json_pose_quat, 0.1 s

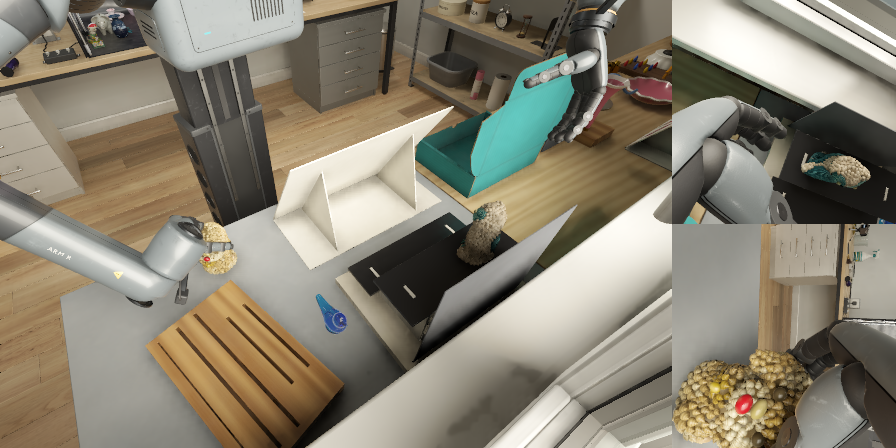R 196 -224 84, -24 66 -72, -91 -40 -6, 81, tips 17 -7 123, 28 99 126, 6 82 125, -13 40 67. L 582 310 354, -21 -80 -56, -69 -29 67, 96, tips 17 13 122, 29 -106 123, 6 -107 125, -18 -107 121. Base. Camera 755 -336 665, -51 45 -73, 66 75 0
{"right": {"position": [0.196, -0.224, 0.084], "rotation": [0.228, -0.781, 0.498, 0.300], "gripper": 0.081, "thumb": [0.017, -0.007, 0.123], "index": [0.028, 0.099, 0.126], "middle": [0.006, 0.082, 0.125], "ring": [-0.013, 0.040, 0.067]}, "left": {"position": [0.582, 0.310, 0.354], "rotation": [0.462, 0.798, -0.378, 0.089], "gripper": 0.096, "thumb": [0.017, 0.013, 0.122], "index": [0.029, -0.106, 0.123], "middle": [0.006, -0.107, 0.125], "ring": [-0.018, -0.107, 0.121]}, "base": [0.000, 0.000, 0.000]}

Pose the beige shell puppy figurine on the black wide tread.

{"right": {"position": [0.197, -0.224, 0.085], "gripper": 0.055, "thumb": [0.017, 0.016, 0.126], "index": [0.028, 0.092, 0.127], "middle": [0.006, 0.073, 0.123], "ring": [-0.013, 0.040, 0.064]}, "left": {"index": [0.029, -0.107, 0.124]}}
